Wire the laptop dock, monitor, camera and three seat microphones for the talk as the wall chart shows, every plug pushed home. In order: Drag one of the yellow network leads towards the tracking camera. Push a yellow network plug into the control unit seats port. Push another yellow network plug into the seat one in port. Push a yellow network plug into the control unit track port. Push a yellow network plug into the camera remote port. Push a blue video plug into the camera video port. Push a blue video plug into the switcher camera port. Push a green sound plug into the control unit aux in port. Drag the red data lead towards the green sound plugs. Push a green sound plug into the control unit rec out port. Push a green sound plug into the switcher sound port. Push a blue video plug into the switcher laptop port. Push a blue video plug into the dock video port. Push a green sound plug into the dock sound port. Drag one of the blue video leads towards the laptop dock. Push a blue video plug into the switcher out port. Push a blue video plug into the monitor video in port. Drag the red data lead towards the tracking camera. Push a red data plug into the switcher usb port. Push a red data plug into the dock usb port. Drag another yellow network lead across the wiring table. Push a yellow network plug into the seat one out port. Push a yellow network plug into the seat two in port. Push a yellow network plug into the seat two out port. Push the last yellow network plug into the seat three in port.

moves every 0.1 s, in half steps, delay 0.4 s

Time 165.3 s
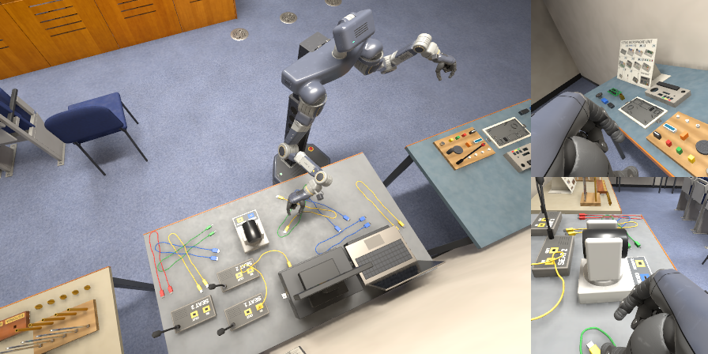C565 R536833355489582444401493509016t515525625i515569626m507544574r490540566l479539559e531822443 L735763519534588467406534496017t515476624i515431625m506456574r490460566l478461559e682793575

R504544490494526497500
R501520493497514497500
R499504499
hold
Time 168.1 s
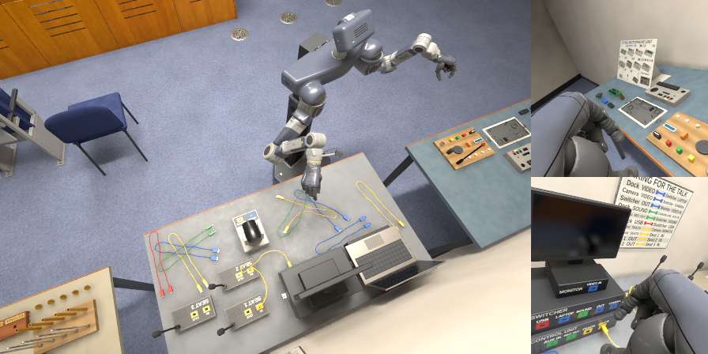C565 R558771359525589461469469410017t515524625i515569626m507544574r490540566l479539559e509797422 L735763519534588467406534496017t515476624i515431625m506456574r490460566l478461559e683793575

R501494501499496499500
R499500501
hold
R496498502500502500500t500501500
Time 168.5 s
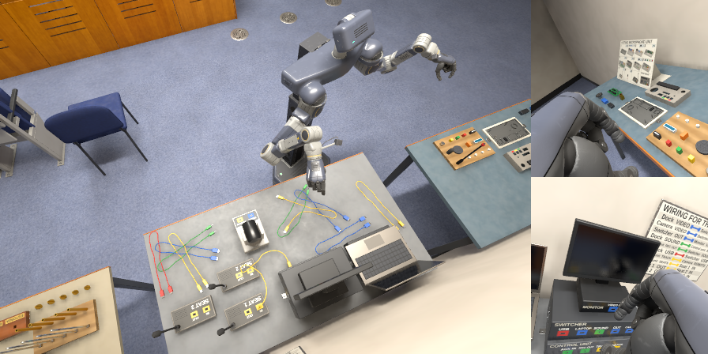C565 R561763360529589464488466407017t515524625i515569626m507544574r490540566l479539559e507791419 L735763519534588467406534496017t515476624i515431625m506456574r490460566l478461559e683793575

R489498506500510500500
R482502508499520501500
R475520510497528500500
R471544508496536499500
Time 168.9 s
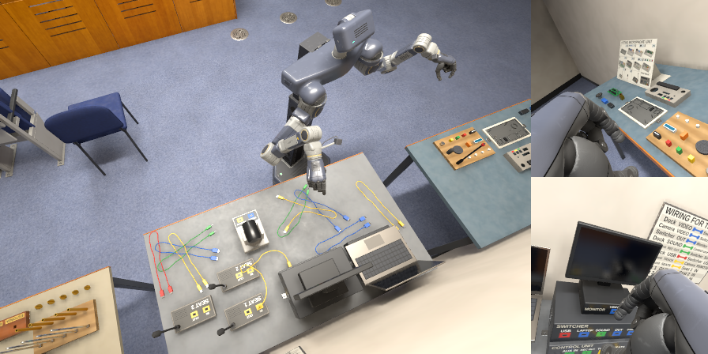C565 R562763360530588464488466407017t515524625i515569626m507544574r490540566l479539559e508791419 L735763519534588467406534496017t515476624i515431625m506456574r490460566l478461559e683793575

R468572506497544494500e509558543
R465596503497550489500e523576561
R469606499495554485500e537586572
R474608496495554482500e550582573
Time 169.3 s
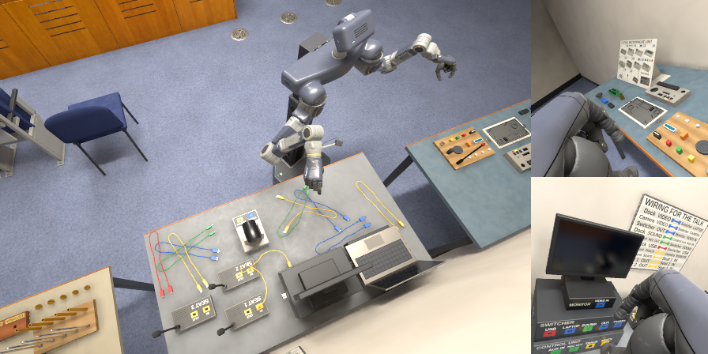C565 R557766361523588458473465411016t515525625i515569626m507544574r490540566l479539559e507792420 L735763519534588467406534496017t515476624i515431625m506456574r490460566l478461559e683793575

R483606492493554480500e558572567
R487604491492554479500e559560557
R490600488492554479500e557544544
R491596486493552478500e552530526
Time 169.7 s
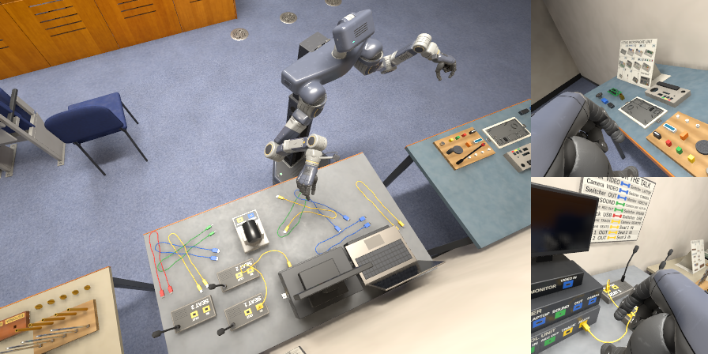C565 R551786361514585449439467428016t515525625i515569626m507544574r490540566l479539559e512807432 L735762519534588467406534496017t515476624i515431625m506456574r490460566l478461559e683793575

R491592486493552478500e543518509
R491588486493554478500e535510491
R489586485493554478500e529502477
R487584485493554480500e524496468
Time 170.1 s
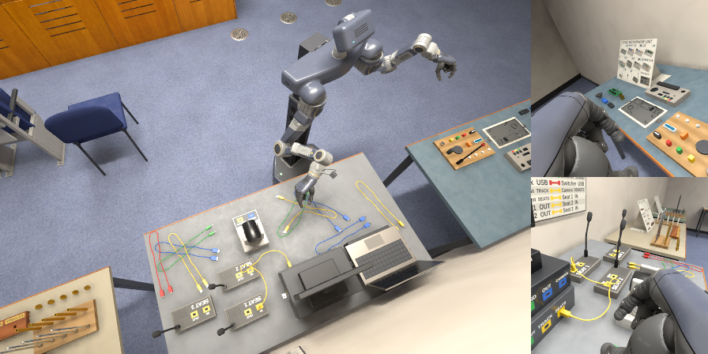C565 R548809358505580441411476460016t515525625i515569626m507544574r490540566l479539559e525821445 L735763519534588467406534496017t515476624i515431625m506456574r490460566l478461559e683793575

R482584487495556482500e521492462
R478584488498556485500e521490457
R470586491501554490500e521488457
R463584496503550494500e519488461
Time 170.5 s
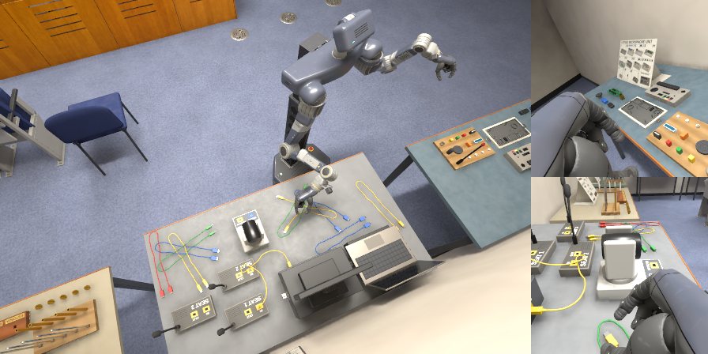C565 R546828354493577437400491499016t515525625i515569626m507544574r490540566l479539559e533823445 L735763519534588467406534496017t515476624i515431625m506456574r490460566l478461559e683793575

R463568502503538497500e514490472
R471548506503524497500
R483524504501512499500
R494506503
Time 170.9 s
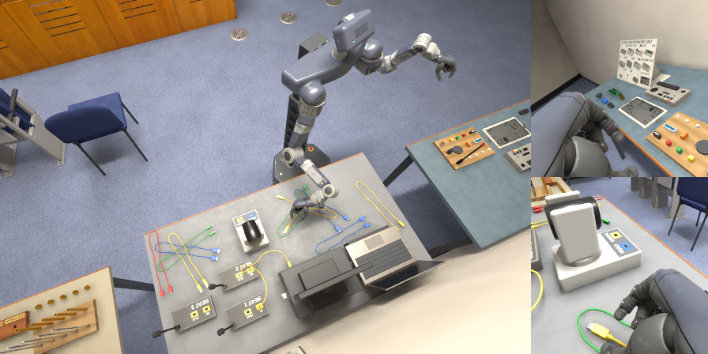C565 R540847352475578442408499539016t515525625i515569626m507544574r490540566l479539559e538822436 L735763519534588467406534496017t515476624i515431625m506456574r490460566l478461559e682793575

hold
hold
R491520489
R483538477
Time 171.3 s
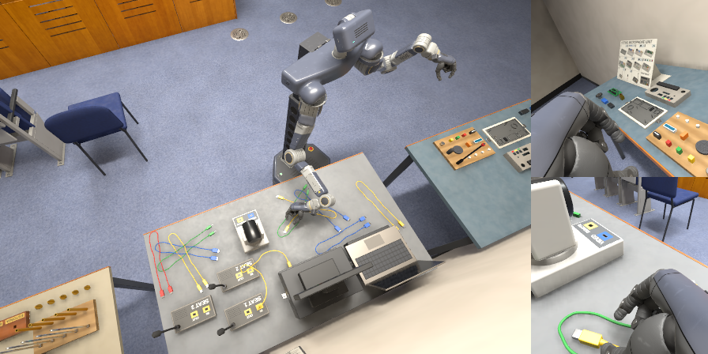C565 R535856353467579448416500554016t515525625i515569626m507544574r490540566l479539559e540820432 L735763519534588467406534496017t515476624i515431625m506456574r490460566l478461559e682793575

R483538474499498499500
R488530478
R489526485
R491518489
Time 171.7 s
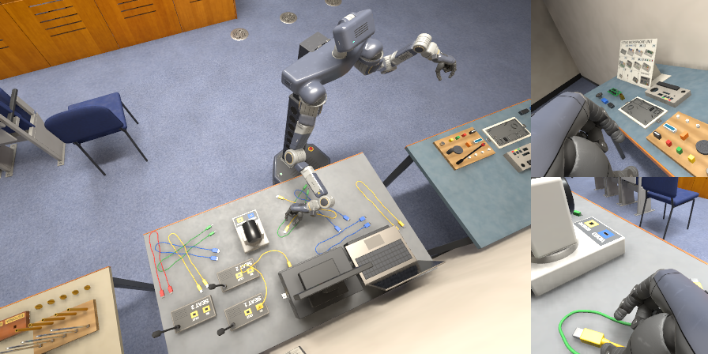C565 R534859351467579448416499554016t515525625i515569626m507544574r490540566l479539559e540820432 L735763519534588467406534496017t515476624i515431625m506456574r490460566l478461559e682793575

R494508495
hold
R497504500
hold
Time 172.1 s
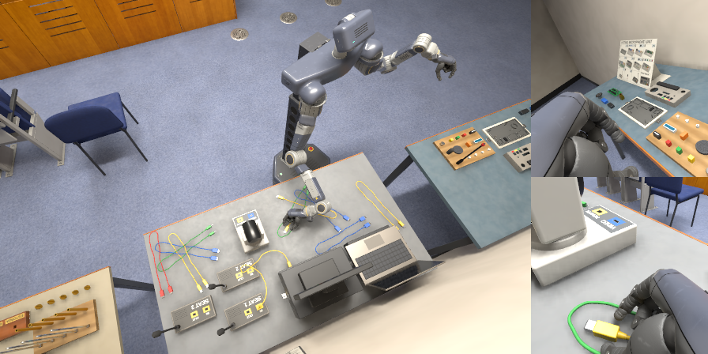C565 R531866346467579447415500553016t515525625i515569626m507544574r490540566l479539559e541818429 L735763519534588467406534496017t515476624i515431625m506456574r490460566l478461559e682793575

R497504500t500504500i500495500
Rt500505500i500494500
Ri500494500
Rt499506500i500493500
Rt499506500i501493500
Rt499506500i501493500
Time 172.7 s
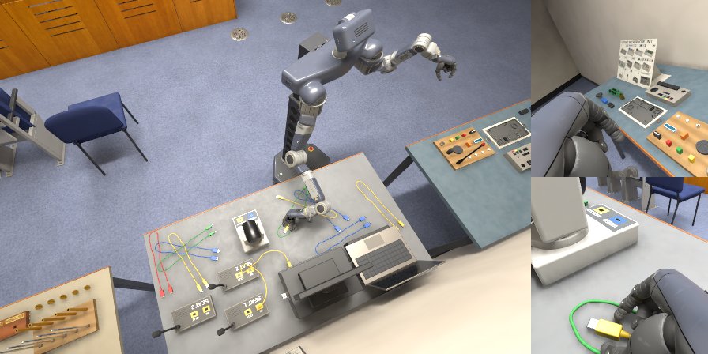C565 R531866346468579447415501553014t516526625i515567626m507544574r490540566l479539559e541818428 L735763519534588467406534496017t515476624i515431625m506456574r490460566l478461559e682793575

Rt498508499i501493499
Rt499508498i501493498
Rt500517495i503484495m500500498r500500498l500500498
Rt501525491i504478491m500500497r500500497
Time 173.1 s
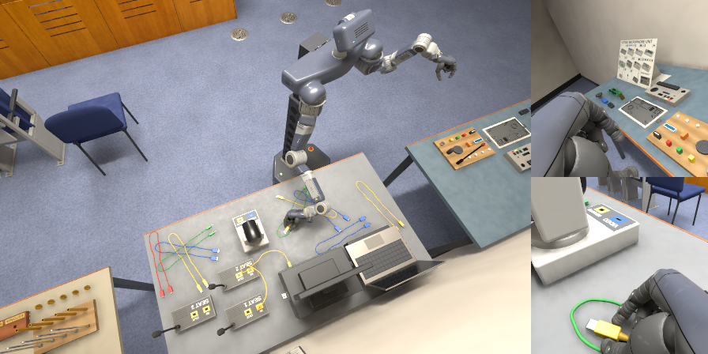C565 R531866346468579447415501553007t517529625i516560626m507544574r490540566l479539559e541818428 L735763519534588467406534496017t515476624i515431625m506456574r490460566l478461559e682793575

Rt501526491i504476490m500500497l501500497
Rm500500497r500500497
Rm500500497r500500497l501501498
Rm500500497r500500497l500500498
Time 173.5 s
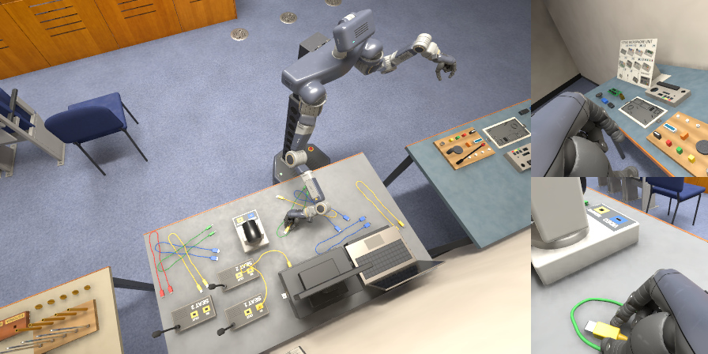C565 R531866346468579447415501553005t517531625i516557626m507544574r490540566l479539559e541818428 L735763519534588467406534496017t515476624i515431625m506456574r490460566l478461559e682793575

Rm500500497r500500497l500500498
R497500503
R497480500m500500497r500501497l500501498
R497454497501498499500
R504424487497490497500e481494497
